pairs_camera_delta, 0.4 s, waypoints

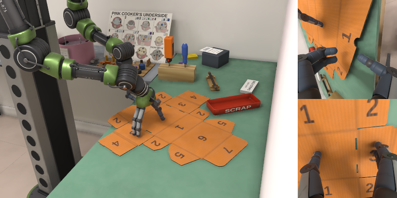R 4 103 1225, 14 92 36, -71 35 -61, 126, tips 0 -76 145, 12 74 147, -12 74 147. L -31 4 1389, 54 84 0, -58 37 73, 44, tips 0 31 130, 12 -30 130, -12 -30 130. Base. Camera 696, -5 -88 -48

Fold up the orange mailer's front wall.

R: position x=-8 y=+14 z=+8 rotation rx=-2.4 ry=-2.1 rz=+2.9 grip=-8 thumb thumb_x=+0 thumb_y=+16 thumb_z=+5 index index_x=+0 index_y=+0 index_z=+0 middle middle_x=+0 middle_y=-5 middle_z=+2 | L: position x=+23 y=-1 z=-17 rotation rx=+0.6 ry=-0.7 rz=+0.3 grip=+1 thumb thumb_x=+0 thumb_y=+0 thumb_z=+0 index index_x=+0 index_y=+0 index_z=+0 middle middle_x=+0 middle_y=+0 middle_z=+0 | base forward=-1 left=+0 turn_left=+0.0
